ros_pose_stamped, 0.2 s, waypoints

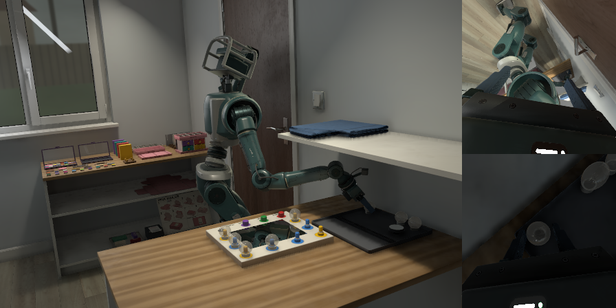R 492 -557 30, 62 -15 -77, -23 -97 1, 54. L 101 362 418, 14 -57 -81, 84 -37 40, 110. Base. Camera -270 -2020 618, 14 97 -21, 99 -15 -6
right_pose: {position: {x: 0.4916, y: -0.5567, z: 0.0299}, orientation: {x: 0.935, y: -0.105, z: 0.336, w: 0.044}}
right_gripper: {position: 0.0537}
left_pose: {position: {x: 0.1013, y: 0.3619, z: 0.4176}, orientation: {x: 0.822, y: 0.480, z: -0.087, w: 0.293}}
left_gripper: {position: 0.1100}
base: {forward: 0.0000, left: 0.0000, turn_left: 0.000}

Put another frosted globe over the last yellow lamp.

right_pose: {position: {x: 0.4913, y: -0.5567, z: 0.0300}, orientation: {x: 0.935, y: -0.105, z: 0.336, w: 0.044}}
right_gripper: {position: 0.0298}
left_pose: {position: {x: 0.1013, y: 0.3619, z: 0.4176}, orientation: {x: 0.822, y: 0.479, z: -0.088, w: 0.295}}
base: {forward: 0.0000, left: -0.0002, turn_left: 0.000}
